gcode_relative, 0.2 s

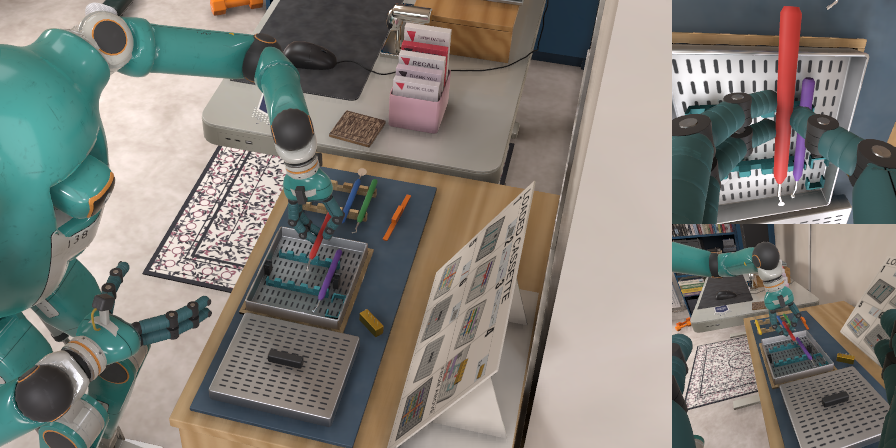R 402 -213 1046, 22 97 -7, 97 -22 -1, 126, tips 0 -75 146, 12 74 147, -12 74 147. L 498 202 818, 21 0 -98, 98 5 21, 6, tips 0 12 145, 12 -11 147, -12 -12 147. Base. Camera 968 -1088 2110, -24 69 -68, 95 32 0

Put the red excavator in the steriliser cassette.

T2 G91 G1 X6.7 Y-38.0 Z-4.8 A0.1 B0.7 C0.0 S0.0
